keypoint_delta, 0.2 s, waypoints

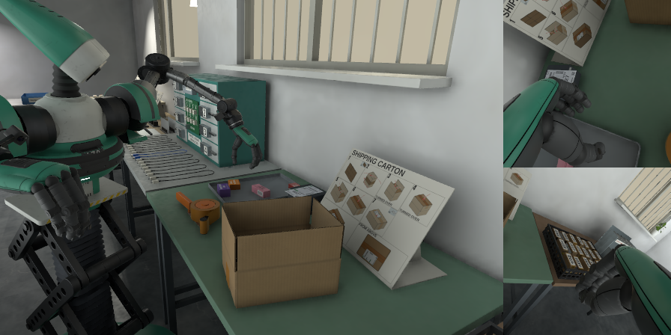R -261 249 465, 42 91 -5, 90 -42 -10, 0, tips 13 43 123, 22 50 125, 3 50 126, -13 51 122, -27 53 109. L -26 382 1208, -15 99 0, -93 -14 35, 55, tips 15 -12 124, 21 -82 125, 4 -82 126, -13 -82 122, -28 -84 109. Base. Camera 574, 0 31 95, 100 -1 0

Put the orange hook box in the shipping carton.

R500500500500500500500500500t501501499i499498499m500498499r501500499l500500500 L490515554505502488502499505t500500500i500500500r500500500l500500500 B500500500
